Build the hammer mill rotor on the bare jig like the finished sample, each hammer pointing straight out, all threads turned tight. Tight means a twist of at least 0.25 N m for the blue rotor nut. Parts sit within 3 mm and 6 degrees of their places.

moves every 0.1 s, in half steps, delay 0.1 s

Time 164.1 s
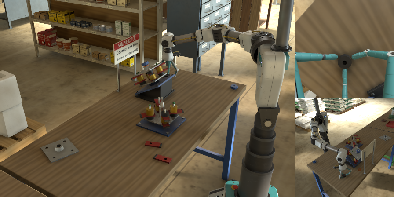C528 R534751786500600499478500402047t500470668i525515667m474515667e612654740

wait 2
Rt500503500i498499500m502499500
Rt500505500i496498500m504497500
Rt500505500i496498500
Rt500505500i496498500m504497500
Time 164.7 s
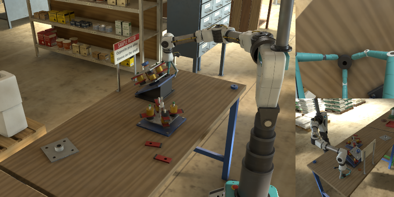C528 R534752786500600500478500402042t500473668i524514667m476514667e612655740

Rt500505500i496497500m504498500
Rt500501500i500499500m501500500
Rt500504497i495497497m505497497
Rt500509494i489494494m511494494
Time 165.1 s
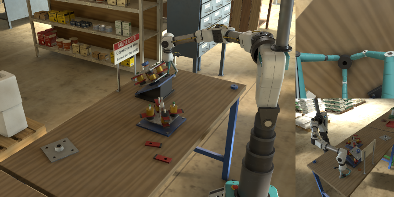C528 R534752786500600500478500402036t500477668i521512668m479512668e612655740

R503492496t500513493i485492492m514491492
R503476496
R504452494t500511495e502480504
R511418486i487491494m514492493
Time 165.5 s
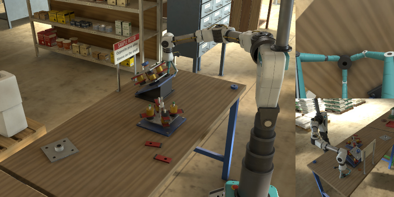C528 R534750786500600500478500402033t500479666i520513666m479512667e612655740

R523392470
R547388442
R571400415
R589426392
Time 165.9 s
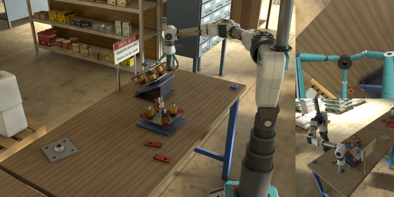C528 R538736781500600500478500402033t500478666i520512667m479512667e620648744

R600446380
R603464371
R602472365
R591476357
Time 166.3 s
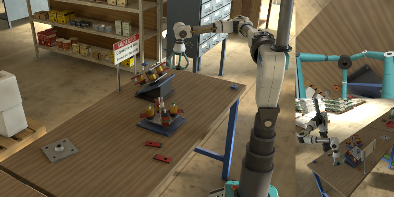C528 R553727763500600501478501402033t500478666i520512667m479512667e642644747

R576476349
R552476341
R527476336497502499500
R497476335
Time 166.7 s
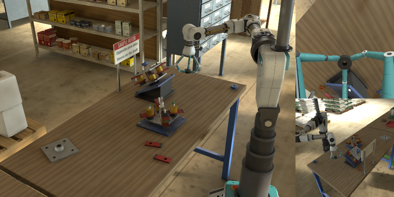C528 R565724740499600501478501402033t500478666i520512667m479512667e656642747

R475474336
R453474342e409506506
R437474346e386502502
R423474353
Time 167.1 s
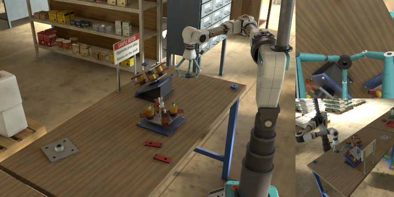C528 R561720715500600500477500403033t500478666i520512667m479512667e649643747

R412474358
R406474364t500510495i487492492m515492492
R401474366
R399476367e351494454
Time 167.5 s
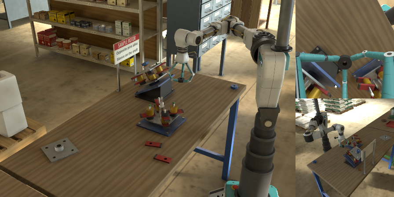C528 R547717693500600500477500403033t500478666i520512666m479512667e626643745

R397476368498500501500e351492441
R398478370e358490433
R398480370e362494422
R403490374e372500417
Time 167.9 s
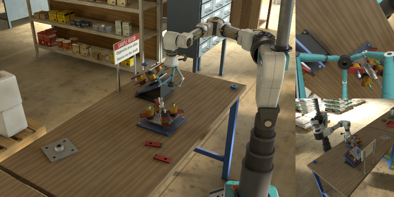C528 R531713672500600500477500403033t500478666i520512666m479512667e601642736

R410502384e389504417
R433516413
R458528443
R481530471
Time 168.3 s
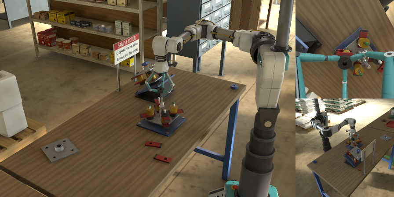C528 R518714656501600500477500403033t500478666i520512666m479512667e581642723

R494524488
R500514496t500509496
hold
hold
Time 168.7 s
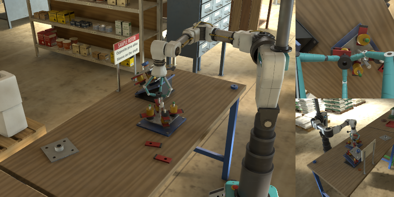C528 R515719653500600499477499403033t500478666i520512666m479512667e579645720

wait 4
R502498499
hold
hold
R502508499499500503500
R502520499497500504500
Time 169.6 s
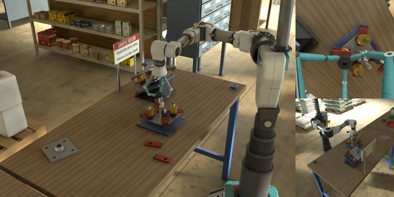C528 R515719653500600499477499403033t500478666i520512666m479512667e579645720

R502534499497500504500
R502542499
R501546497
R502546499
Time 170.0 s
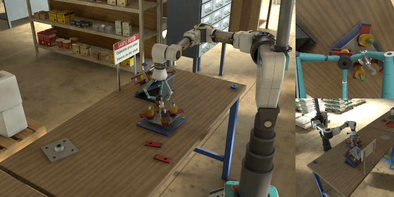C528 R515725653498600498477498403033t500478666i520512666m480512667e580648721

R502534499
hold
hold
hold
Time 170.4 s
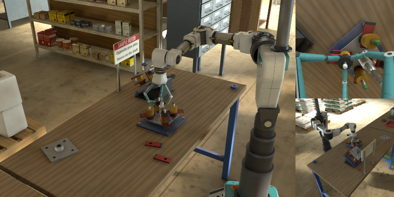C528 R515730653498600498477498403033t500478666i520512666m480512666e580651721

Rt500507498i490494495m512494494
R501498497t500502499i496498498m504498498
Rt500499500i500500501m500500501
R501492497t500499500i501500500m499500500
R502474499t500498500i501501500m498501500
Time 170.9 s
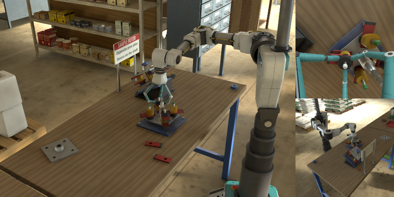C528 R515730653498600498477498403035t500477666i520513666m479512667e580651721

R503448496t500498500i502501500m498501500
R501410488t500494501i505503502m495503502e496454500
R502382472t500493504i506503504m495503504
R501380441500502500500t500495504i504502504
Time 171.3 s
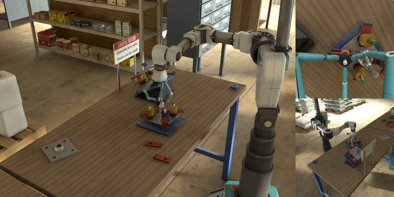C528 R515724653498600498477497403042t500474667i523514667m476514668e580648721

R500396408500504500500t500498503
R499434375502506499500m500500501
R497470353502508499500e425482410
R500506341502510499500e424498399
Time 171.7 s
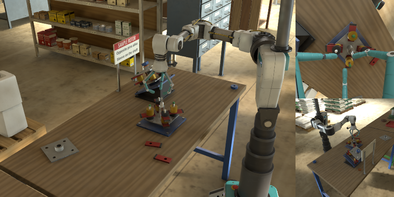C528 R515707642498600498476497403051t500469671i527517671m472516671e573640715

R499528339502512499500e428510393
R500544341500512500500e432522389
R499556343500514500500e439530385
R501560347500514500500e447534381
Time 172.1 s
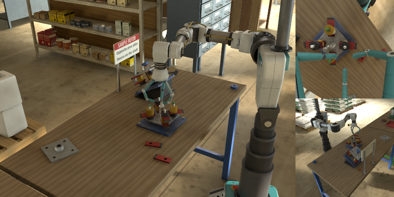C528 R515709620498600499471499404051t500469671i527517671m473516671e561640697

R501564347500514500500e454536378
R501564347500512500500
R502568349500512500500
R500570350500512500500
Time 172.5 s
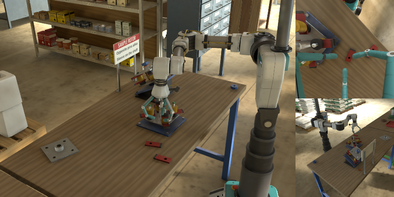C528 R515720593499600500463500407051t500469671i527517671m473516671e553645677

R499572352500512500500
R499576361
R500576377498506501500e503542377
R501568410499504503500
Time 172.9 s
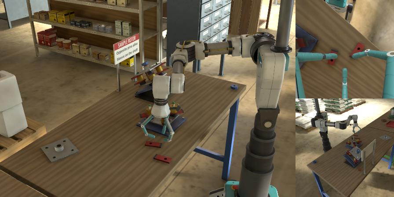C528 R515732570500600500457501410051t500469671i527517671m473516671e550653654

R502556443
R503542471
R501530488
R502516495
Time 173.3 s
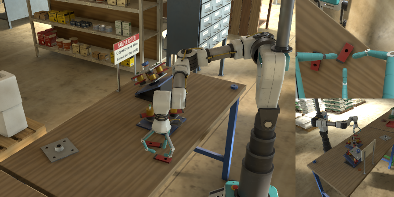C528 R515742558500600500455500410051t500469671i527517671m473516671e551658642

hold
hold
hold
hold
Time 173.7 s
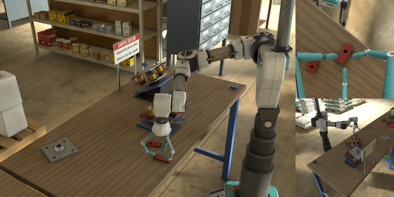C528 R515744557499600500455500410051t500469671i527517671m473516671e552659641

hold
hold
R501498502
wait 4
R502514499
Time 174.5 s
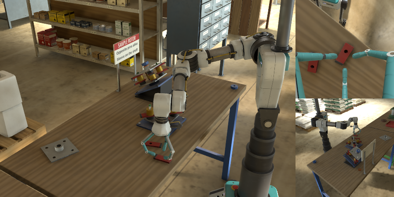C528 R515744558499600500455500410051t500469671i527517671m473516671e552659642

R501530497
R501544497
R501544497
R502538499
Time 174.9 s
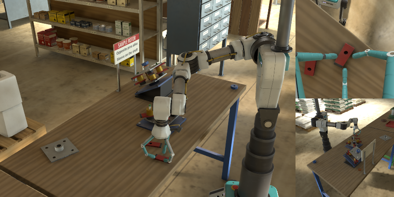C528 R515749557499600500455500410051t500469671i527517671m473516671e552661641

R502530499
hold
R500516500t500499501
Rt500499502i500499501
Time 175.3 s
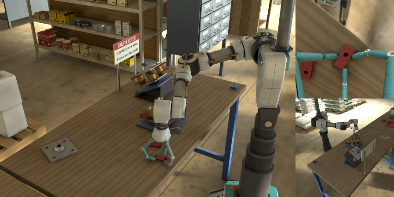C528 R515752557499600500455500410051t500469670i527516670m473516671e553664640

hold
hold
Rt500505498i496497497m504497497
hold
Ri496498498
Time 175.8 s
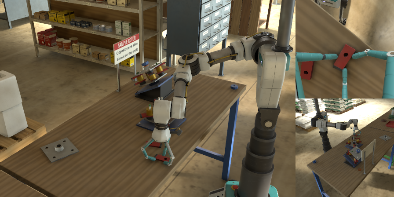C528 R515752558499600500455500411046t500471668i525515668m475515669e553664640

Rt500500501i502501500m504498499
Rt500500501m505497500
hold
Rt500500501i499499500m500499500
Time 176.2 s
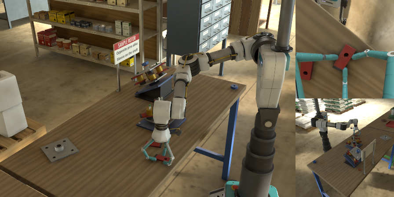C528 R515752558499600500455500410043t500472667i525515667m478514668e553664640

Rt500506498i492495497m505496497
Rt500511495i487492494m511493494
Rt500514494i485491493m514491492
Ri490491495
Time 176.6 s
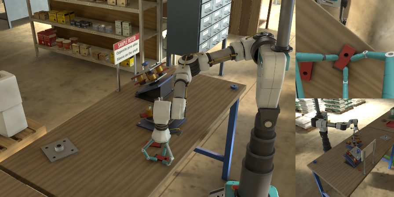C528 R515753558499600500455500411035t500473665i518514665m483513666e553664640

Ri495491496m506489495
R503500496i497491497m503489497
R503494496i497490497
R502484499
R501472502m502488496
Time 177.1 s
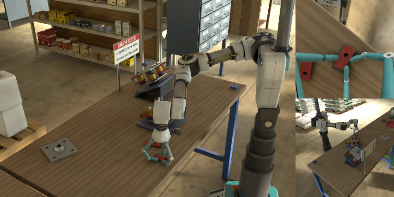C528 R515753558499600500455500410031t500473665i515513665m487513665e553664640

R497456521500496500500e491472527
R490442555500490500500i498490496e489462557
R483432590500482500500e489456589
R477426622499472498500t500514494i499490497m501488497e493454614
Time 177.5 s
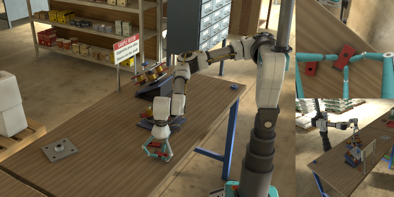C528 R514748560499600500457500410031t500472666i515513665m487512665e552661644

R472424640499464498500e499452626
R470426650501456497500e509454628
R471428654502452499500t500514493i500489497m500488496e517456626
R471430654502450499500e523456621
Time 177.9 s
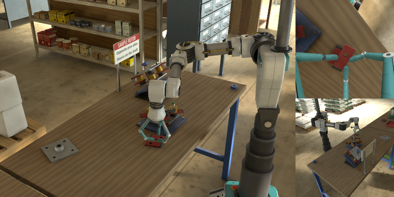C528 R509736581500600499474499404031t500472666i515512665m487512665e551653663

R471432654502450499500t500515493i501489497m499488497e530458617
R471434654502452499500e533460609
R470436652502456499500e539462604
R471440647502462499500e537468591
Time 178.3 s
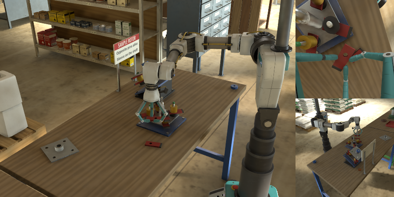C528 R505727603500600499497499400031t500471666i516511665m486511665e555647683

R473452628502470499500e536476576
R482474597e527488554
R489494562502490499500e519498533
R495506530
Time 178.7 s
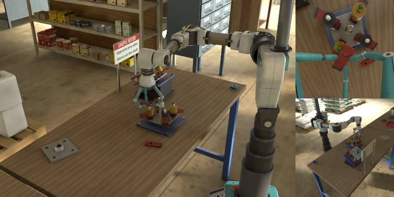C528 R499718627500600500519500402031t500471666i516511665m486511665e561642696

R498510510
hold
hold
hold
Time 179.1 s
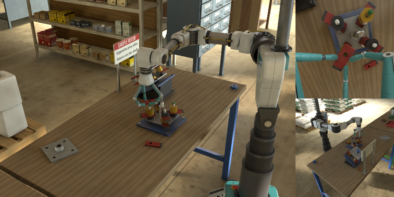C528 R498720631500600500520500402031t500471666i516511665m486511665e562643698

hold
Rt500516492i501490498m499488497
hold
R503498496
hold
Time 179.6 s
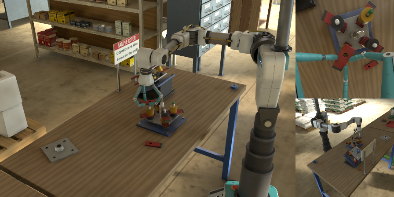C528 R498720631500600500520500402031t500472666i516512665m486511665e562643698

hold
R502504495498500505500
R501510493496500509500
R501522493
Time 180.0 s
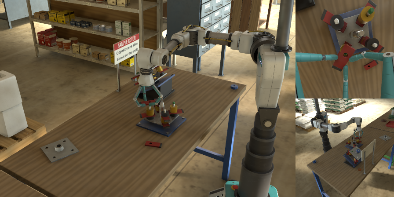C528 R498721631499600500520500402031t500472666i516512665m486512665e562643698

R500530496
R501536497
R501538497
R503528496
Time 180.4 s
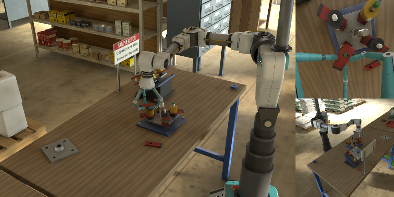C528 R498726630497600498520499402032t500471666i516511665m486511666e563646699

hold
hold
hold
Rt500512494i499495498m499491498
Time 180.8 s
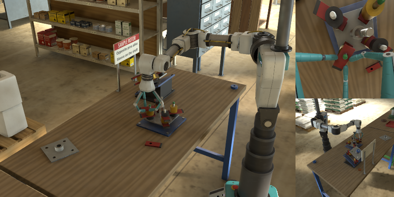C528 R498729630497600498520499402032t500471666i516511665m486511666e563648699

R501498497t500504498i500497499m500497499
R501496497t500499501i501500500m499500500
R501492497t500498504i501500500m499500500
R502472499t500498507i502501500m498501500
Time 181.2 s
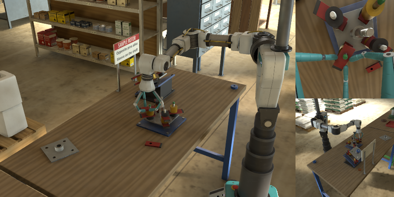C528 R498728630497600498520499402033t500470667i517512665m486512666e563648699

R501452497t500498509i503501500m497501500
R503438492t500497513i506503501m494503501e498466501
R504440478t500497508i508504505m490504505
R511468447500502500500t500499500i507503505m491503505
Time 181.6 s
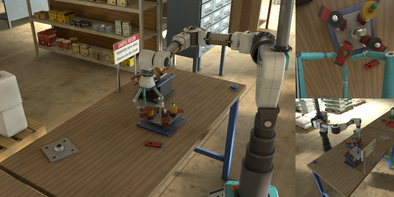C528 R498722630496600498520499402043t500466681i521514666m481514666e563645699

R519502414500506500500t500502493i504501504m494501504
R525534382501518497500t500503491i502500502
R528556365501532497500
R530566355503544496500e460538395
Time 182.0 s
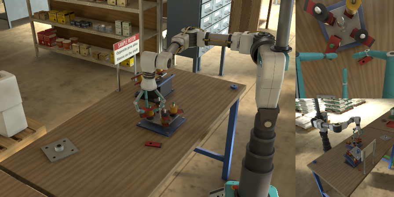C528 R500721620497600498517499401051t500468675i527516671m473516671e559644693

R530572355503552496500e464540388
R530572359501552497500e470544387
R527572372501548497500e478548395
R520564402499534498500e487542417
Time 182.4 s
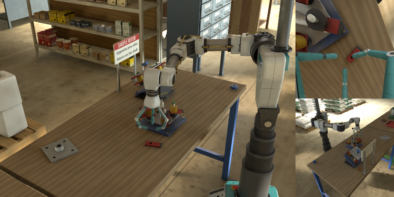C528 R505734595499600500488500401051t500469672i528516671m473516671e553650675

R514552435500522500500
R510538466
R505526484
R502516495
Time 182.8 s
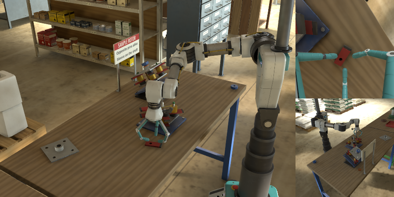C528 R508742584500600501476501403051t500469672i528516671m473516671e551656664

hold
hold
hold
hold
R501514497
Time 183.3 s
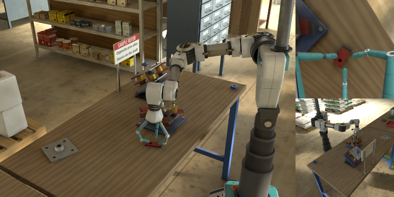C528 R508744584500600500475500403051t500469672i528516671m473516671e552657664

R499530498
R499544498
R499546498500502500500
R501540497
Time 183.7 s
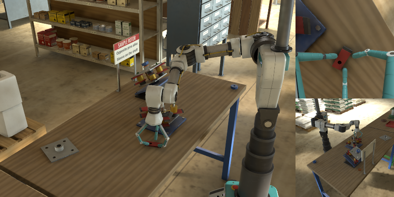C528 R507749584500600500476500403051t500469672i528516671m473516671e552660663

R503530496
R504518498500500500500
hold
Rt500499501m499500500
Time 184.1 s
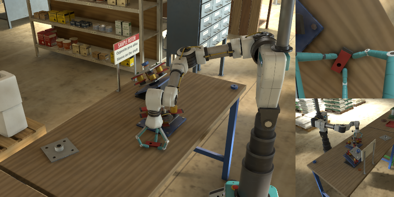C528 R507751584499600500475500403050t500469670i528516671m473516671e552662662

Rm499500501
Rt500499502
Ri500500502
Rt500503498i497499498m502499497
Rt500505497i496498497m504498497
Rt500505498i496498498
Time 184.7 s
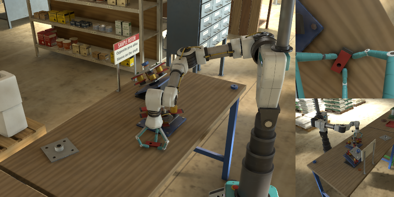C528 R507752584500600501475501403048t500470668i526515669m474515669e552662662

Rt500499501i496498500m504498500
Ri496497500m500499500
Ri496497500m499500500
Rt500500501i500499500m500499500
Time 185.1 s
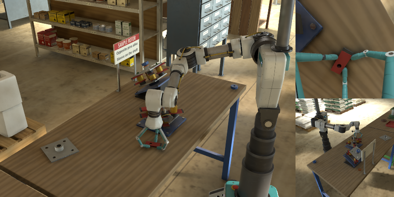C528 R507752584500600500475500403042t500471667i522513667m477514667e552663662

Rt500505498i496497497m507496497
Rt500510496i490494495m513492494
R502508499t500514494i486491492m515491492
Rt500513495i489491494m510491495
Rt500514495i493490496m507490496
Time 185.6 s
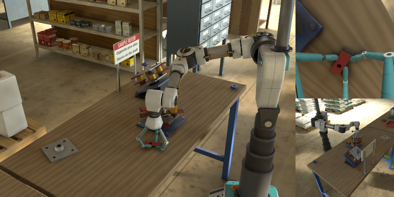C528 R507753584500600501475501403032t500472665i515513665m485513665e552663662

R501504497m505490497
R501498497i497490497m504490497
R501490497
R502480499i497489497m504489497
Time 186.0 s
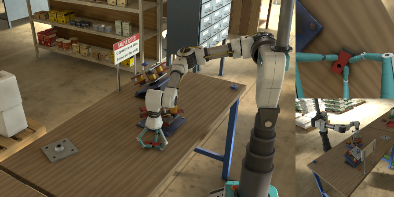C528 R507753584500600500475500403030t500472665i513512664m486512665e552663662

R502466499
R503438501i497489497m503488496
R507412505500498500500e494450519
R518386522500492500500i498489496m502488495
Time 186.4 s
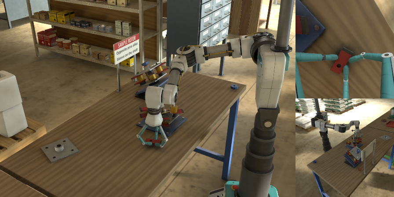C528 R507747584500600500475500403030t500471666i513511665m486512666e552661663

R530374545500488500500
R546376573500480500500t500516493i499488496
R559388594502476499500
R568406611502470499500i500488497m501488496e537448621
